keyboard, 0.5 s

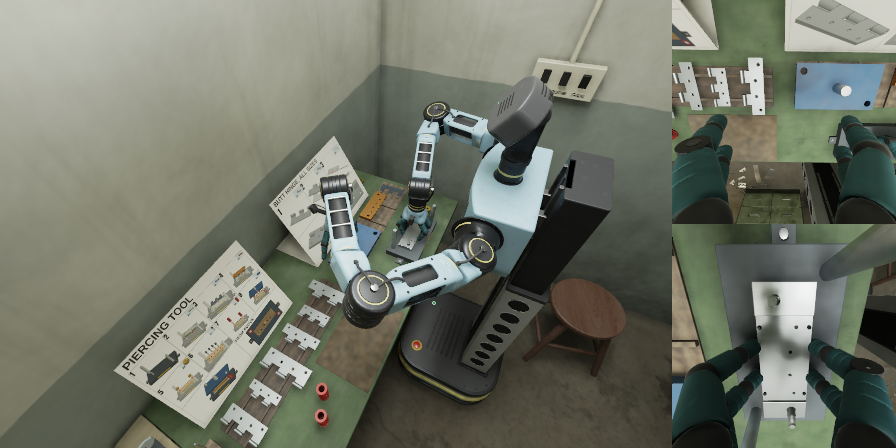R 216 960 780, 1 100 0, 87 0 -49, 45, tips 19 -30 130, 19 31 131, -19 31 131, -19 -30 131. L -46 782 607, 0 100 0, 49 0 87, 112, tips 19 66 131, 19 -66 131, -19 -66 131, -19 66 131. Base. Camera 1002, -6 75 66, 100 8 0

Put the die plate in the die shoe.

R> f3 z4 thumb 0 -32 10 index 0 47 21 middle 0 49 22 ring 0 -47 20
